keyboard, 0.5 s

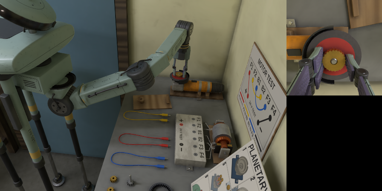R 200 653 1091, 0 100 0, -99 0 14, 38. Base. Camera 1633, 0 60 80, 100 -1 0

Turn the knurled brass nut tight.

> e65 x10
